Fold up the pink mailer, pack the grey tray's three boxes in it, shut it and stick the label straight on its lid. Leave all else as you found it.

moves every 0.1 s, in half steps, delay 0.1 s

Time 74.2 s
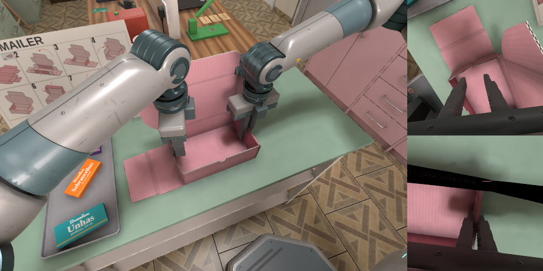C555 R535634342500600500592500539009e612544369 L490614319502600510495491599039e440558242

L552494496536530488500
L552496496539530487492
L556498498539528487500
L558498497539528487492
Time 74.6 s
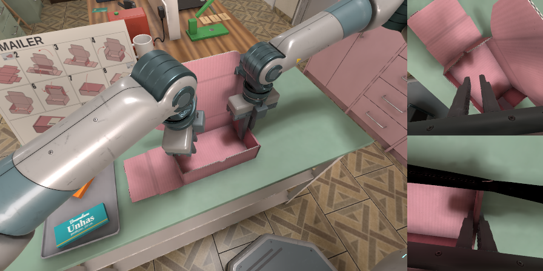C555 R535634342501600500592500539009e612544369 L498613318512595529511470595021e436563234

L562498499539530487500
L564498503537530486495
L573500508537532486500
L583502515536532488495
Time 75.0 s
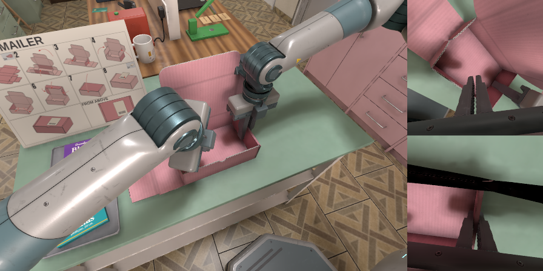C555 R535634342501600500592500539009e612544369 L507613319524586545522450584005e433570228

L598504521535534489500e506548515
L607504528536536492500
L614506532535538494500
L613508534532536495500
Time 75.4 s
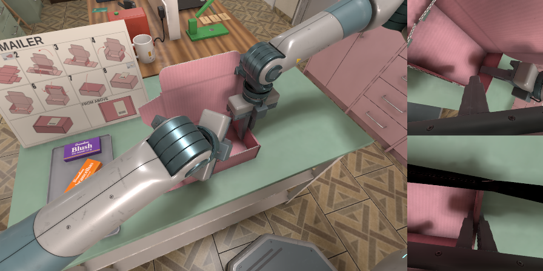C555 R535634342501600500592500539009e612544369 L523613322538574555534433566000e435578231

L604516536525530495500
L586524535520522497500
R501512498 L556534526513514498500
R499514497 L531538514
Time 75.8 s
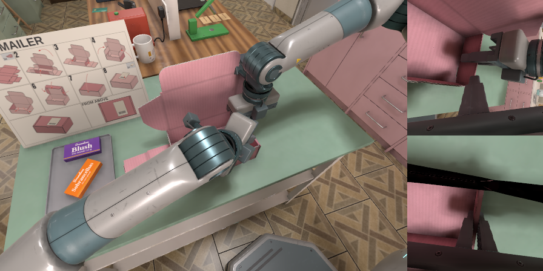C555 R535634342501600500592500539009e612544369 L539616328549566558542425550000e439587241

R499518497 L512538504
R499520497 L501538498e503522495
R499522497 L499546497
R499522497 L499552497
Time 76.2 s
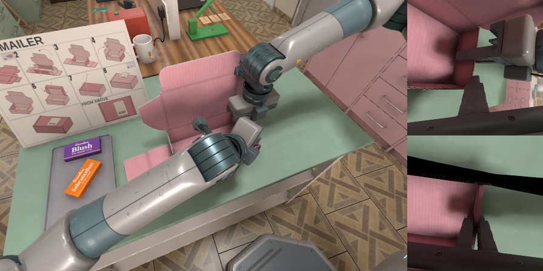C555 R535635342500600500592500539009e612545369 L541619329551563559542422546000e439590240

L499554497
hold
hold
hold
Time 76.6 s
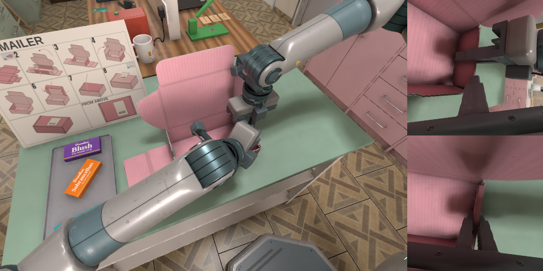C555 R535636342500600501592499539010e612545369 L541620329552560561541420544000e439592238

hold
hold
hold
hold
